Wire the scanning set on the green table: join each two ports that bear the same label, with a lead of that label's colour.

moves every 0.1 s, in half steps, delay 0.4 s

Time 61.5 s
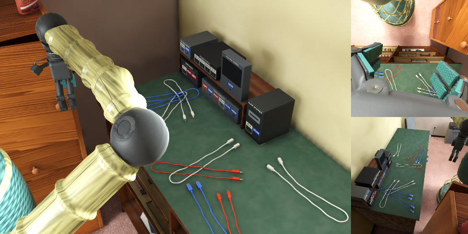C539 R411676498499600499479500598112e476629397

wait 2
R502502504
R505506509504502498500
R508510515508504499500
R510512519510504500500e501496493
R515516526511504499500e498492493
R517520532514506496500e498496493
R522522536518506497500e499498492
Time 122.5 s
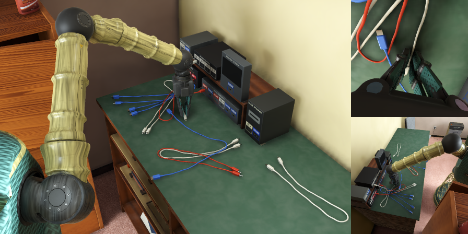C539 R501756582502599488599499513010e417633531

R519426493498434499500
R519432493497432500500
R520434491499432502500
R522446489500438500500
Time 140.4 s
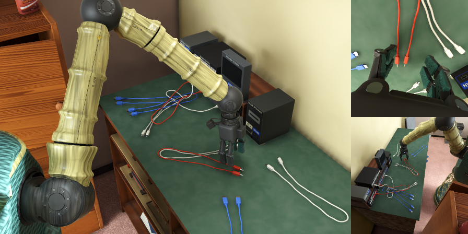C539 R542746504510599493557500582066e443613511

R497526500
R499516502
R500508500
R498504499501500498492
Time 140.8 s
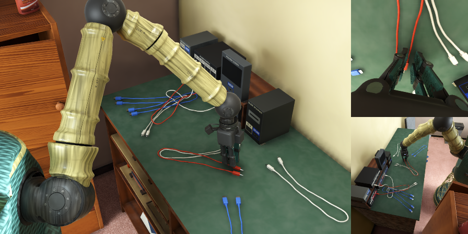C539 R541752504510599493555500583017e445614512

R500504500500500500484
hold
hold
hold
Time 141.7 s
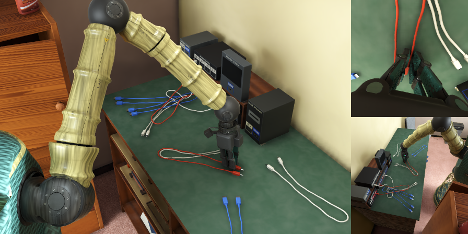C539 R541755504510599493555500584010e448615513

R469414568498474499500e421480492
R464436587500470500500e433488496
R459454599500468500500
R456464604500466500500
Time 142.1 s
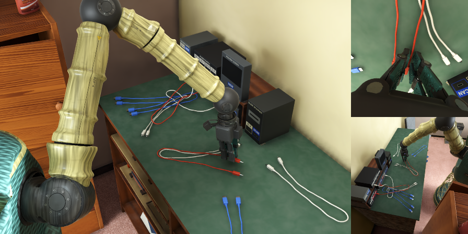C539 R540746508510599494551500586010e441612511

R454468605500462500500
R456468606503462500500
R456470606503462500500e470498499
R454470605502462501500e473502504
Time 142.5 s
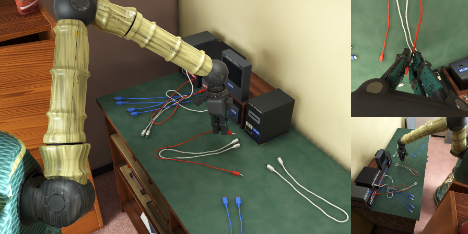C539 R531729528513599496528501596010e422608510

R453482607500462500500
R456500604501464498500
R463530589503468500500
R473558574503470500500
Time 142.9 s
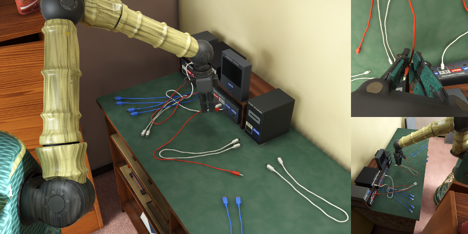C539 R522723549514599499502500600010e416608510

R488586558502472501500
R507600548502472501500e555540538
R534590541503476500500
R550568537503482500500
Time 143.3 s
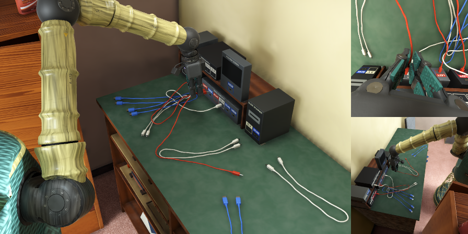C539 R512724572514599503475501597010e414611513

R549542528503490500500
R539524519
R521508509
R506502499
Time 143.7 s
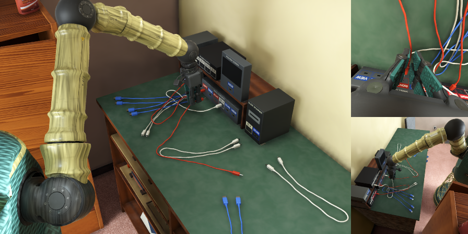C539 R513743583512599505455501590010e425619521

hold
hold
hold
hold
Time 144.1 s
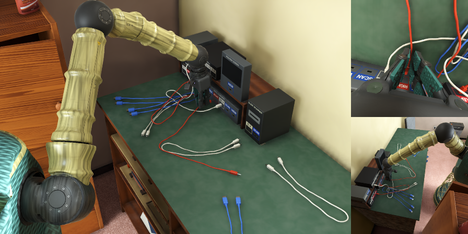C539 R521749588512599507451500587010e434625524

R503498500
R506498502
R509500505
R509500505
R508500506
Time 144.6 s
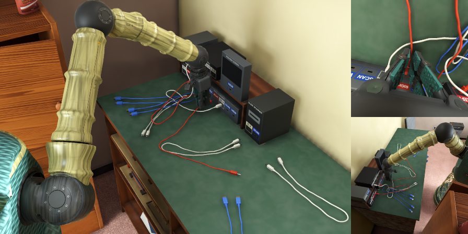C539 R521749588512599507452500587010e434625524

R508498506
R507498504
R509498505
R509498505
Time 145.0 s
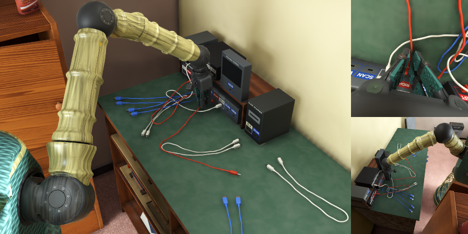C539 R523749589512599507452500587010e436626525

R511498506
R511498506
R512500507
R514500509
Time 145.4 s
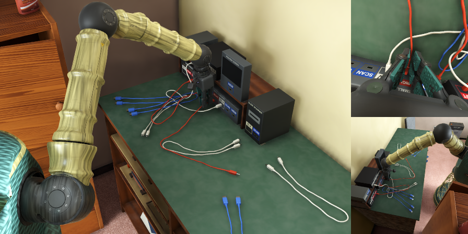C539 R525749590512599507451500587010e437627525

R513500506
R500500500501500498500
hold
hold
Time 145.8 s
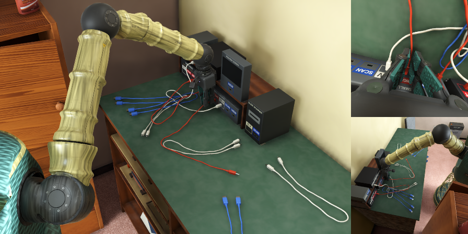C539 R526749591511599506452500588010e439628526

hold
hold
hold
R500500500501500498512
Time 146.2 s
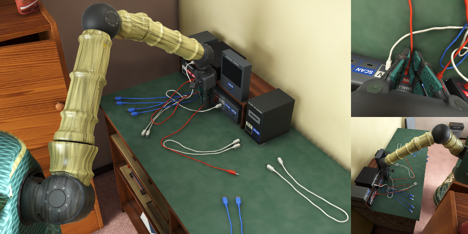C539 R526749591512599507452500588010e439627526

hold
hold
hold
R495490496
R485472490
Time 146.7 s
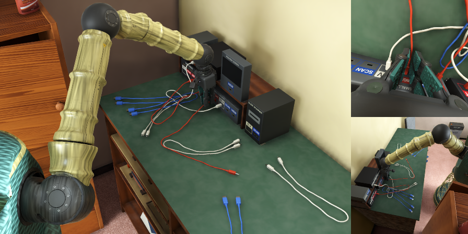C539 R527749591512599507452500588017e439627525

R471454481500502500510
R455440470500508500500
R455430460498516499535
R477414455497522500500
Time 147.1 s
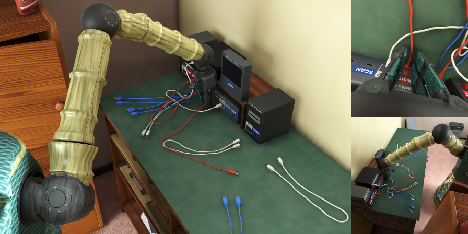C539 R526749591512599507452500588023e438627525

R500410450499526502522e456464469
R512426435499526502500e466468469
R517456420499528502500e478474474
R520488404499532502500e488480480
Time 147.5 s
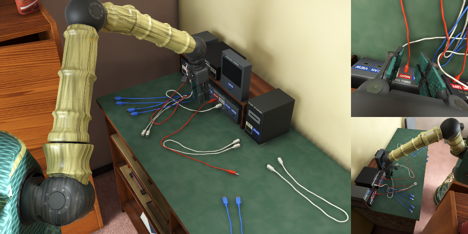C539 R518737585513599506457500590044e428618519

R523514394499534502500e496486486
R524530393499534502500e501494493
R523536394498534499500e508498496
R522538396498534499500e513498497
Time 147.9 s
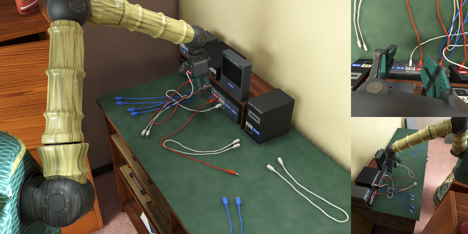C539 R520721570513599504476499597066e420610512

R522538396499534502500e518500500
R521538393499534502500
R523536394497532500500
R522536396498530499500
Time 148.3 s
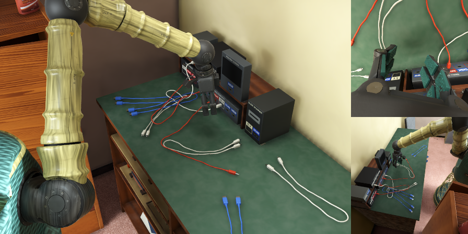C539 R525726547513599501502499600066e421608509

R520538397500526500500
R520536404499522502500e548500493
R517530418497516500500e541502495
R510522441498510499500e532500493
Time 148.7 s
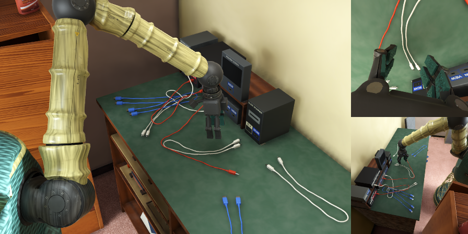C539 R530735523512599497528499596066e427607508

R505514463
R504506483498502499500
hold
R499498502
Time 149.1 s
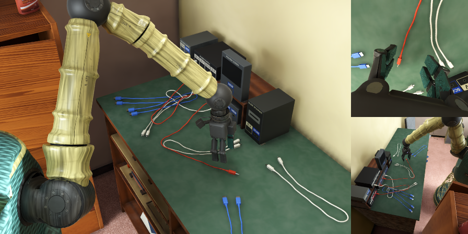C539 R535743502511599495544500590066e437606505

hold
hold
R503518500500500500460
R506538499500502503460
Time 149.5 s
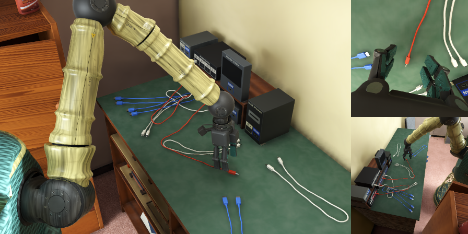C539 R536745497512599495546500589066e440606505

R506544499500502503460
R503540500500502500470
R498528499
R498516499
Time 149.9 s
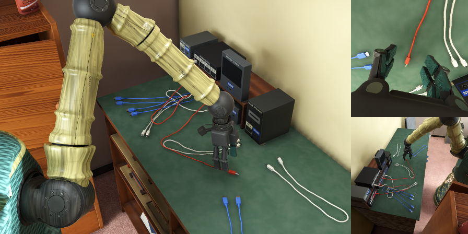C539 R536746497512599494546500589066e441607505

R498508499
R498504499500500500490
R497504500500500500490
R499504502500500500489
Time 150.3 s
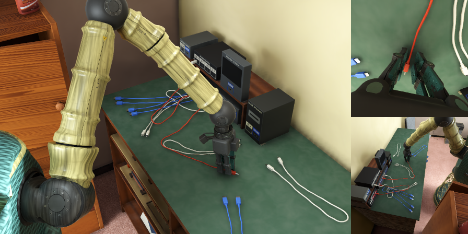C539 R537755497511599494547500588020e448610506

hold
hold
hold
R495478509500498500500
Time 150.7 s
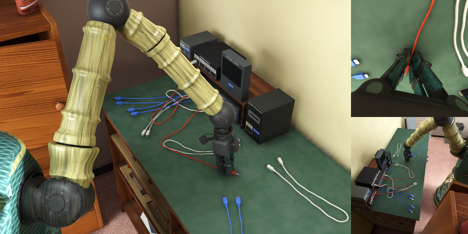C539 R537755497511599495547500588011e449610506

R492450519500496500500
R487416531500492500500
R481398542500490500500e412478497
R476398558500488500500
